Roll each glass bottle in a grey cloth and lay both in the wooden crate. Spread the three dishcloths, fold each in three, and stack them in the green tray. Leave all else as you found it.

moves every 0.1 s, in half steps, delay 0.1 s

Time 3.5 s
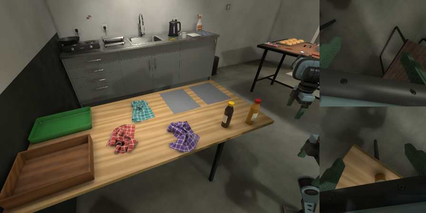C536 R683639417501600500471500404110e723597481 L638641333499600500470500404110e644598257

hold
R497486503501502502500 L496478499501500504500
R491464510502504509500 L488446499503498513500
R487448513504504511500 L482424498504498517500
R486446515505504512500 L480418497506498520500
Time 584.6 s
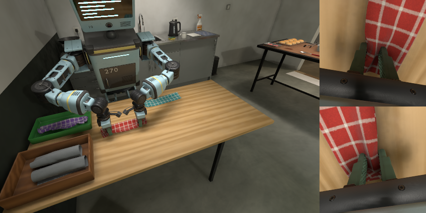C536 R422672420502600508534507406017e346601429 L465672435492600504467494594017e521602488

R496508507500500500492 L498508508502500500492
R496508509502500500492 L497508512502500500492
R496508509 L499508512
L500508508502500500495
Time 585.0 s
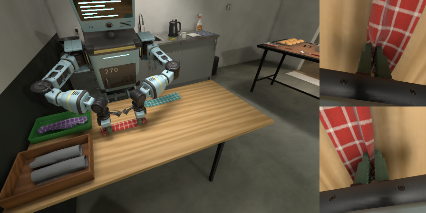C536 R422672421502600508533507406008e346601429 L464672436493600504467494594007e521602489

R495508505500500500500
hold
R496510501
hold
hold
hold
R498508501
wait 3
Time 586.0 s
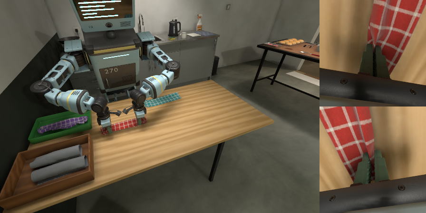C536 R422672422503600508533506406008e345601429 L464672437492600504467493594003e522602489

hold
R496506501502500500506
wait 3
R498508500
hold
R498508501500500500493
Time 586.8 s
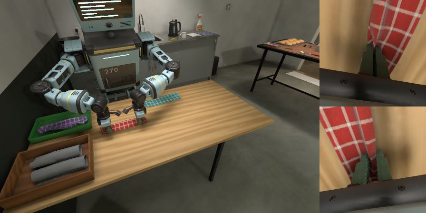C536 R422672422503600508533507406014e345601429 L464671437492600504467493594003e522602489

R498508501500500500493
R498506500500500500495
hold
R499508498
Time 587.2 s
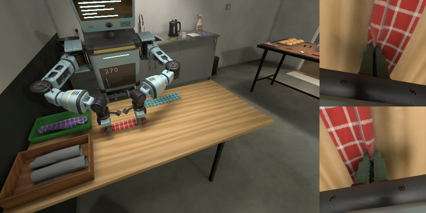C536 R422672423503600508534507406006e345601429 L464671437492600504467493594003e522602489

hold
hold
hold
R499506498
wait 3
R498500500 L501502504
R498492500498502501500 L501494504
R498486500 L501488502
R498482500 L500482502
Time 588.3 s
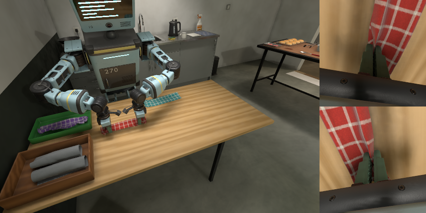C536 R421671423503600508533507406006e345601429 L464671437492600505467493594003e522602489

R498480501 L499480504
R499476504 L499476504
R499474506 L499476504
R497476503 L499478504
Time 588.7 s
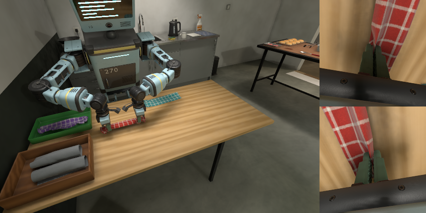C536 R421666423502600507533506406006e344598429 L464666438492600505467493594003e523599489

R498486501 L500486502500500498500
hold
hold
L502502500
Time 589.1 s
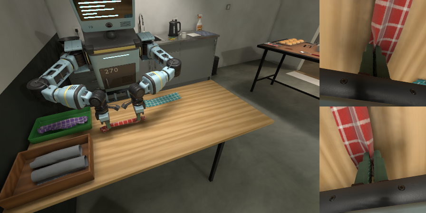C536 R421663423502600507533506406006e343597429 L464663438493600505467493594003e523598489

R500498502 L501498502
R499484504 L499484506
R497470505 L498470508
R496462507 L498462510
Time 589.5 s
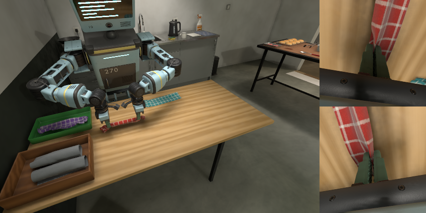C536 R421661424502600507533506406006e343597429 L464661439493600505467493594003e524598489

R496462509 L498462510
R496462509 L496462509
R496466509 L498466510
R497478503 L499478506
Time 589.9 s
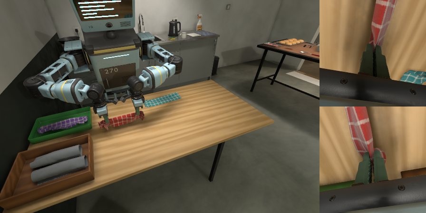C536 R420653426502600507533506406006e342593428 L463653441493600505467493594003e525594489

hold
R500500500
hold
hold
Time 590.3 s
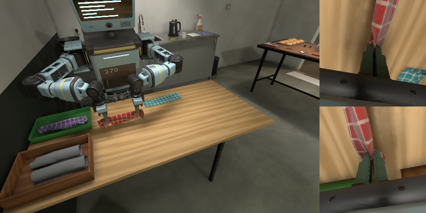C536 R420651426502600507533506406006e341592428 L463651441493600505467493594003e525592489

hold
hold
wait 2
R508488492500490500500 L502488507500490500500
R518476486500480500500 L505476514500482500500
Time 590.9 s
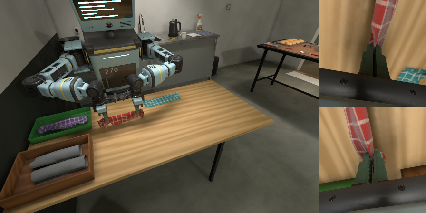C536 R420651426502600507533506406006e341592428 L463651441493600505467493594003e525592489

R525470483500478500500 L506470516500478500500
R525472483500478500500 L506474516500476500500
R523470481500476500500 L505472514500476500500
R523470481498476500500 L505470514500478500500
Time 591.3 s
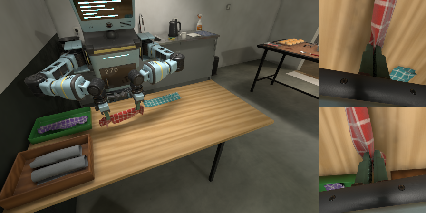C536 R424645423501600508547507412006e347589427 L464645444492600503453493588003e529590491

R525470483498476500500 L505470514500478500500
R524472485500478500500 L505472514502476499500
R524470485500478502500 L503472513502476499500
R527470484500476502500 L502472511500478500500
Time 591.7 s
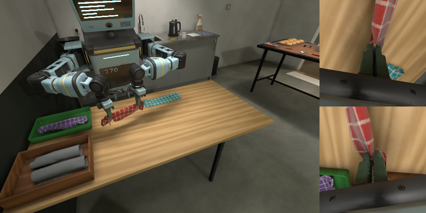C536 R429639419500600508562506421006e353586426 L465639447492600502438493578003e531587493

R527474484500476500500 L502474511500478500500
R528478486500478500500 L502478511500476500500
R528484486498478500500 L502484511500476500500
R528490486498476500500 L502490511500478500500
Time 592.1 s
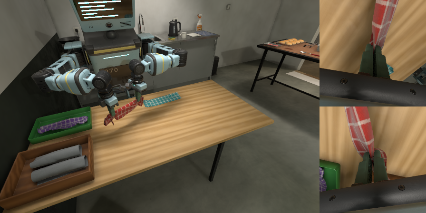C536 R435633416498600508574507433006e360583426 L465633449491600500426493567003e533584494

R528496486500476500500 L500496508502478499500
R528500486500478500500 L500500508502478499500
R528502488500478500500 L500500508500476500500
R529500489498476500500 L501500506500476500500
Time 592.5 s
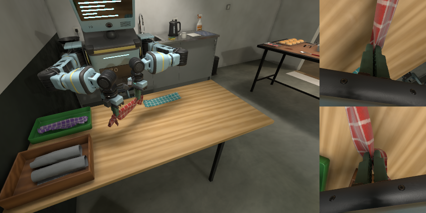C536 R441632413497600508584507447006e368582426 L465632451492600500416493553003e534583495

R529498489498476500500 L499500506500478500500
R529500489500476500500 L499500506500478500500e503492503
R531500491500478500500 L499500506500476500500
R531500491498478501500 L499500506502476500500
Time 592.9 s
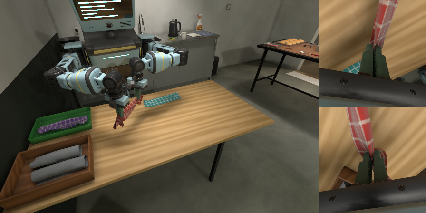C536 R448632411496600507592507462006e376582427 L465632453492600497408493538003e535583496

R531498491498478500500 L497500505502478499500
R529500492500478500500 L497500503500480498500
R517500496500486500500 L498500501500486500500
L500500502
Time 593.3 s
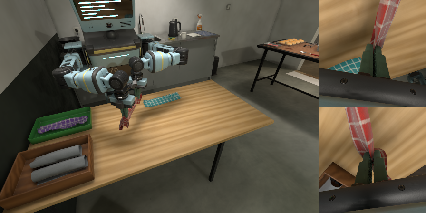C536 R455632409494600506597507478006e384581429 L464632453493600496403494522003e534582496

R500500498
hold
hold
hold
B500500495
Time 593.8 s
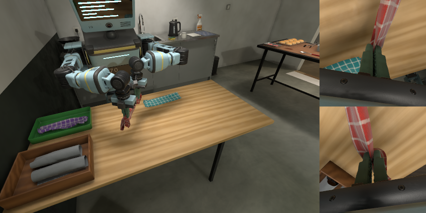C536 R455632409494600506598507480006e385581429 L464632453492600496402493519003e535582496

B499499486
B499499476
B499498467
B499498458
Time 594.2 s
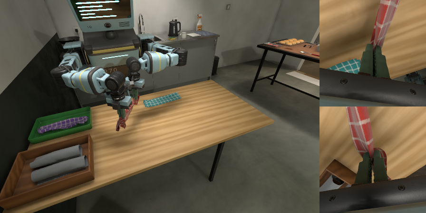C536 R448632407494600506597507475006e380581431 L459632451492600497403493524003e532582492

B498498450
B498497442
B497497436
B497497430
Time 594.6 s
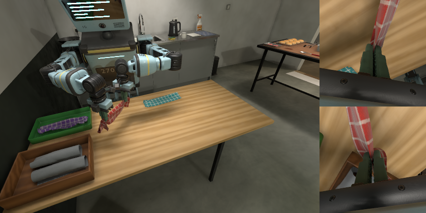C536 R424632404495600507592507460006e363581437 L442632445492600498408493539003e522582475

B497496426
B497496421
B497496419
B497496418
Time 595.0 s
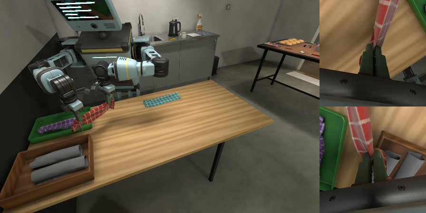C536 R390632406497600508580507441006e338581452 L417632442492600500419493559003e502582454

B497496419
B497496421
B497497423
B497497427
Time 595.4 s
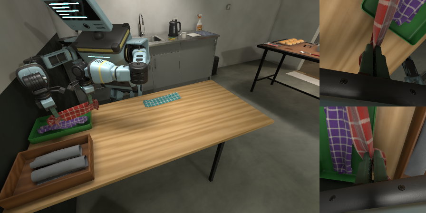C536 R354632416499600508564507423005e315581473 L389632445492600502436493577003e474582436

B497497431
B498497437
B498497444
B498497453
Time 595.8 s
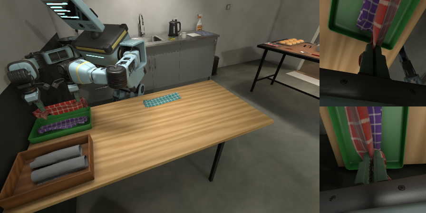C536 R328632431501600508547507412005e300581496 L368632452492600503453493588003e448582426

B498498461
B499499470
B500499479
B500499489
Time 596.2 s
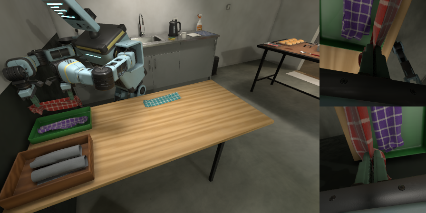C536 R315632442502600508537507407005e294581511 L357632458493600504463493592003e432582423

hold
hold
hold
hold
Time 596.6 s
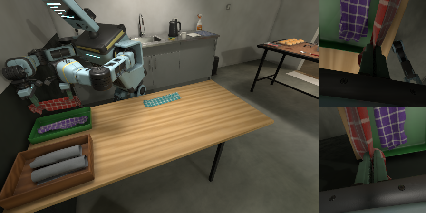C536 R314632443502600508536507407005e293581513 L356632459493600504464493593003e429582423

hold
R500500500500500500500 L500500500500500500500
hold
R500508500 L502508500
R500520498498500500500 L502520499
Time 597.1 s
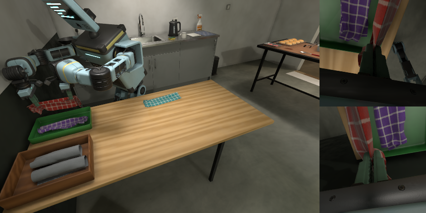C536 R314632443502600508536507407005e293581513 L356632459493600504463493593003e429582423

R502528499 L502528499499500498500
R502528499498500500500 L502530499
R502530499 L500528498498500500500
R502530499498500500500 L501528496
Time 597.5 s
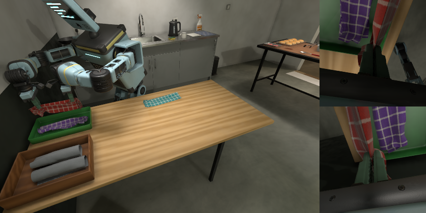C536 R314637443502600507536506407005e293584513 L356637459494600504463494593003e429585423

R502530499 L502530499498500500500
R502530499498500500500 L502530499
R502530499497500497500 L502530499498500500500
R503530497 L503532497496500499500
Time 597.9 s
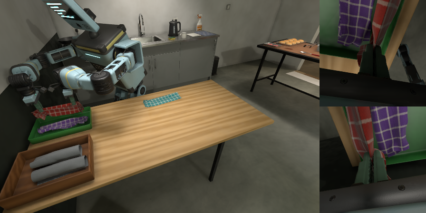C536 R315644442503600506537505407005e293588513 L356644458494600502463495593003e430588423

R501532496496500499500 L500532498496500499500
R501534496496500499500 L501530496496500499500
R501532494496500499500 L503530495497500497500
R504530493496500499500 L504532493
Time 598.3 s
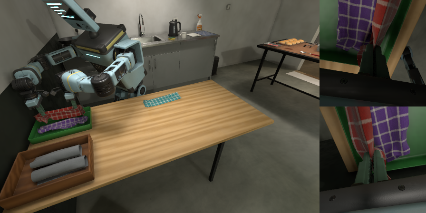C536 R315651442504600504537502407005e292592514 L357650457494600500463498593003e429591423

R505528489496500499500 L504530491496502499500
R503528486496502499500 L505528487
R506528485496502499500 L508526483496500499500
R506528483496500499500 L509528481
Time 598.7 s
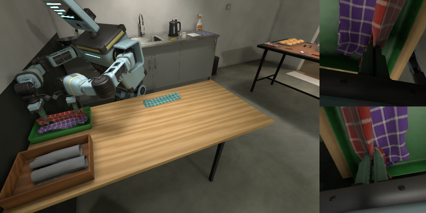C536 R316657439505600501537499407005e294595513 L358657455495600498464501593003e430594423

R507526479496500499500 L507526481497500497500
R508526477496500499500 L507526479497500497500
R508524477496500499500 L509524478496500499500e509502498
R509522478496500499500 L510524476496500499500e511500498
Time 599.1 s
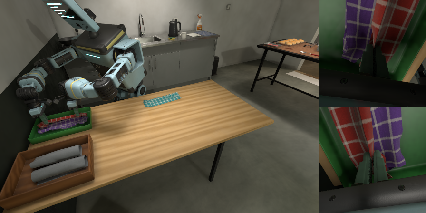C536 R318663435506600499537496407005e298598511 L359663451497600495463503593003e431597423

R509522478496500499500 L510522476496500499500
R508522477496500499500 L509522478496500499500
R506518483496500499500 L508516485
L504506493
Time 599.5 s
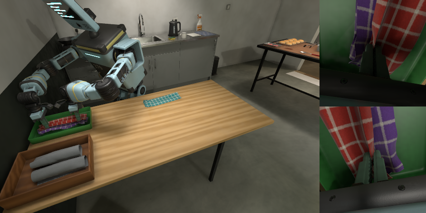C536 R320668430507600496537494407005e303601508 L361668446497600493463506593003e434597423

R500500498
L500502500
hold
R500494498 L500498500
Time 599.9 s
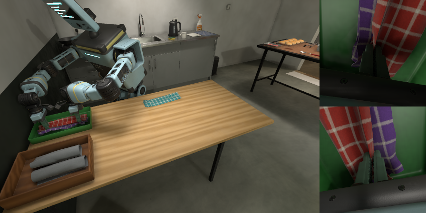C536 R320669430507600495537493407005e304601507 L362668445497600492463506593003e434597423

R500486498 L500490498
R501486494498500500500 L501486494497500497500
R503494488495500497500 L505492489493500496500
R506502485495500497500 L505502487
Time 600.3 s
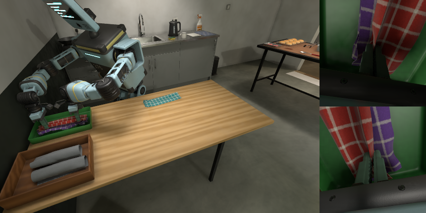C536 R320666429508600494537492407005e304600507 L362666444498600491463508593003e434596423

R505506487 L505506489
R504506491 L504508493498500500500
R501506496 L503506497
hold
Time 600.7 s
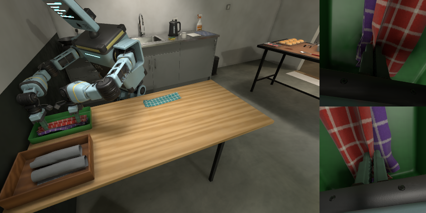C536 R322667426509599493537490408005e306600506 L363667442499599488463511592003e435596423

L500504500
hold
hold
R500502500500502500510 L500502500500500500513
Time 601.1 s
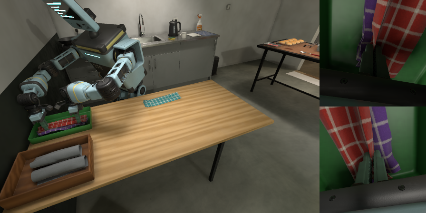C536 R321668426509599493537490408005e307601506 L363668442499599488463511592003e435597423

R501502496 L501502496
R502500492500500500518 L502500492500500500517
R504500491 L502498490
R504500491500500500511 L502498490500500500510
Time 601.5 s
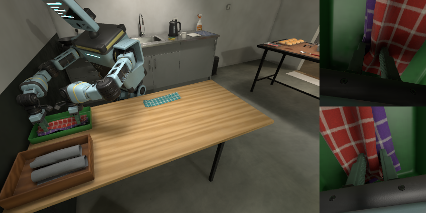C536 R322668425509599493536490407026e308601505 L363668441499599488463511592027e435597423

R504500491 L502500490
R504500493500500500511 L504500493500500500511
R502500492 L504500493
R502500492 L502500492
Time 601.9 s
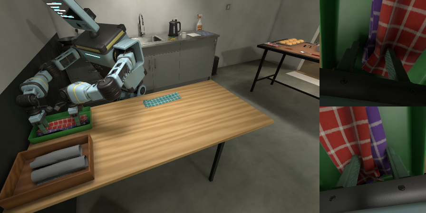C536 R322668424509599493536490407048e311600504 L364668439499599488463511592048e436596422

R503500495 L501500494
hold
hold
hold
R500496500 L500496500
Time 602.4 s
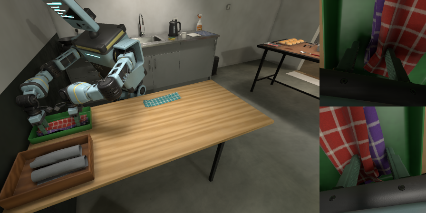C536 R323668423509599493536490407048e313600503 L364668438499599488463511592048e437596422

R500476500 L500478500
R500454500 L500456502
R497442505 L499442506502500500500
R495440511502500500500 L496438509
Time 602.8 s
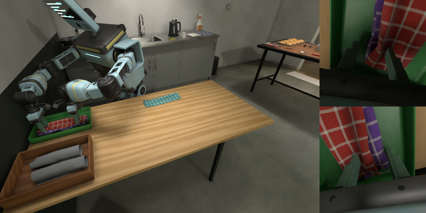C536 R323661423509599493536490407048e311598503 L364661439499599488463511592048e437594422

R495438513 L495438513504500501500
R495438513504500501500 L494440515e497466497
R494440515 L495440513504500501500
R497444514504500501500 L495442513
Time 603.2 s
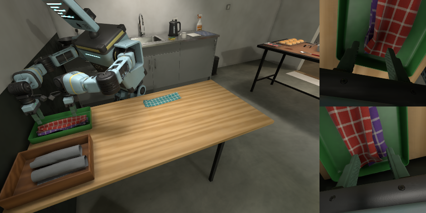C536 R322648425508600494536492407048e306591505 L363648441498600490463508593048e437588421

R498464508 L496464507
R500488502
hold
hold
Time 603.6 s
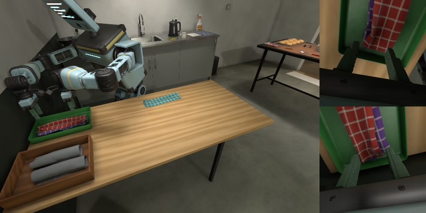C536 R321642427508600496536493407048e304587505 L363642443498600491463507593048e437584421

R499520506498500500460 L497520505500500500460
R500538510496500499460 L494538509498500500460
R499550512498500500460 L491548510496500499462
R499546512498500500470 L492546508
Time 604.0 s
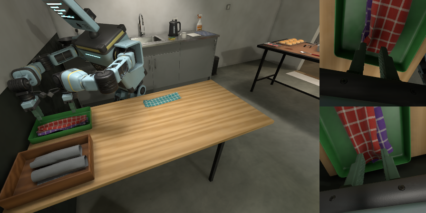C536 R321647428508600494536492407022e302590507 L362647444499600491463508593017e435586421

R501548513496500499500 L491546510498500500500
R501548513 L492544508496500499500
R500546508 L494542507
R501544504 L497540505
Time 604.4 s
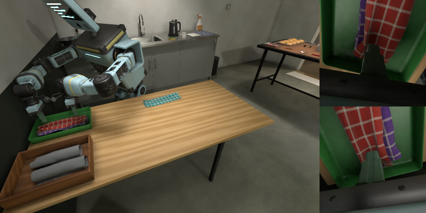C536 R321657431510599493536490407000e298595510 L360657446498599488463510592000e432591422

R501544502 L497538503500502498500
R500542502 L498536501e489512504
R500532502 L498526501
R502522500 L500514500
